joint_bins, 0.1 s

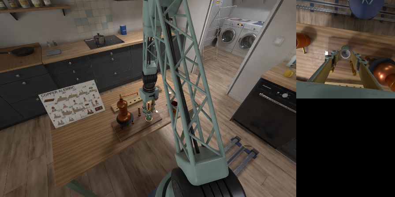R joints 20 46 124 0 10 -20, 615 -210 120, 0 0 -100, 1 100 0, 48. Torso joints 223. Base. Camera 50 165 898, 61 -40 -68, -54 -84 0

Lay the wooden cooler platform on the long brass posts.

128 127 128 128 129 128 70 128 128 128 128
